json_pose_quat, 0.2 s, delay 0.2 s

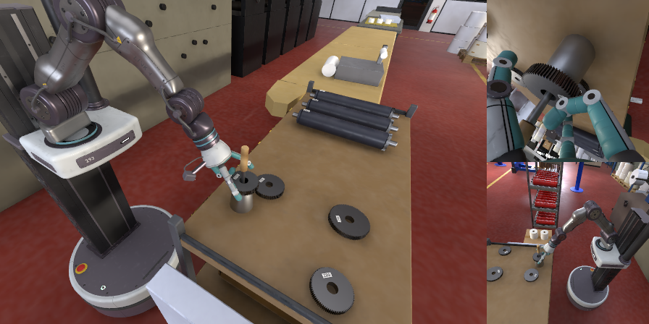R 536 124 83, 48 12 -87, -63 73 -25, 88, tips 0 -67 124, -15 -9 80, -59 34 124. Camera 750 -231 508, -36 67 -65, 86 50 5
{"arm": {"position": [0.536, 0.124, 0.083], "rotation": [0.254, -0.363, 0.896, -0.034], "gripper": 0.088, "thumb": [0.000, -0.067, 0.124], "index": [-0.015, -0.009, 0.080], "middle": [-0.059, 0.034, 0.124]}}

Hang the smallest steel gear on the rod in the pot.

{"arm": {"position": [0.521, 0.120, 0.104], "rotation": [0.220, -0.367, 0.903, -0.031], "gripper": 0.089, "middle": [-0.059, 0.035, 0.123]}}
